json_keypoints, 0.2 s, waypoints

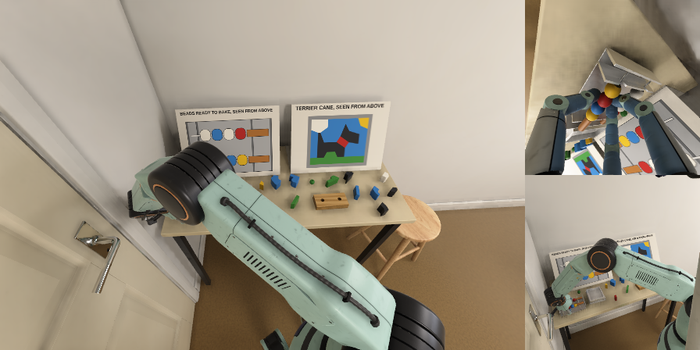R 589 202 800, 37 -39 -84, 83 -28 49, 10, tips 0 -28 146, 5 2 147, -5 2 146. Base. Camera 41 173 1519, 58 -31 -75, -47 -88 0
{"arm": {"points": [544.6, 249.6, 900.9, 576.5, 206.4, 792.5, 601.6, 198.1, 807.5], "thumb": [0.0, -28.1, 146.0], "index": [5.2, 2.4, 146.9], "middle": [-5.4, 1.9, 146.3]}, "base": [0.0, 0.0, 0.000]}

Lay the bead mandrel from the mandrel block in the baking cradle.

{"arm": {"points": [541.6, 242.3, 900.8, 575.4, 208.3, 789.4, 603.9, 197.2, 807.0], "thumb": [0.0, -12.5, 139.9], "index": [-16.0, -8.9, 131.5], "middle": [14.0, -8.1, 132.3]}, "base": [-0.2, -0.1, 0.000]}
